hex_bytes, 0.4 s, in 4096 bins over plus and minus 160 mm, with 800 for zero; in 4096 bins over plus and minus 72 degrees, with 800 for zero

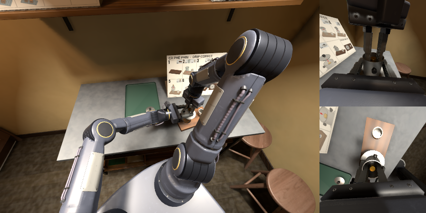R 176 621 457, 0 100 -1, 62 -1 -79, 24. L 174 639 457, 96 7 26, 26 -1 -97, 55. Base. Camera 765, 0 80 61, 100 0 0

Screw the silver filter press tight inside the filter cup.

80A7FF8017F77FB551E748008008008008008008D8800800800
